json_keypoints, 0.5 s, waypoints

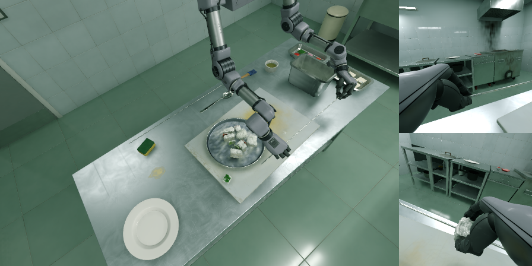R 595 -265 147, -1 39 -92, 100 2 0, 41, tips 15 18 124, 23 74 126, 5 74 125, -13 68 122, -33 69 109. L 588 196 160, 28 -59 -76, -94 0 -34, 0, tips 15 -40 124, 21 -51 126, 5 -48 124, -12 -43 56, -28 -41 51. Base. Camera 811 -794 1061, -49 25 -83, 59 80 -11
{"right": {"points": [595.5, -311.4, 257.5, 563.8, -265.1, 147.1, 625.3, -264.0, 147.0], "thumb": [15.4, 17.7, 124.2], "index": [22.9, 74.0, 125.6], "middle": [5.0, 74.4, 125.3], "ring": [-12.6, 67.8, 121.7], "little": [-32.6, 68.7, 109.5]}, "left": {"points": [554.4, 266.5, 251.2, 578.5, 196.1, 156.6, 597.2, 196.1, 163.4], "thumb": [15.0, -39.7, 124.4], "index": [20.7, -50.8, 125.6], "middle": [5.0, -47.7, 124.0], "ring": [-11.8, -42.8, 56.1], "little": [-27.9, -40.8, 51.1]}, "base": [0.0, 0.0, 0.000]}

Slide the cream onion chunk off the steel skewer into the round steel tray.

{"right": {"points": [597.2, -410.0, 253.7, 573.1, -363.7, 143.2, 619.7, -362.9, 143.1], "thumb": [16.0, 28.5, 122.8], "index": [22.0, 67.1, 124.4], "middle": [5.0, 70.1, 124.2], "ring": [-12.8, 68.3, 121.8], "little": [-32.5, 69.2, 109.4]}, "left": {"points": [553.3, 341.9, 255.1, 577.2, 270.9, 160.8, 596.0, 271.0, 167.7], "thumb": [16.9, -52.3, 120.2], "index": [20.7, -46.7, 123.6], "middle": [5.0, -46.6, 123.5], "ring": [-11.7, -42.8, 56.1], "little": [-27.5, -40.2, 50.7]}, "base": [0.1, 0.2, 0.000]}
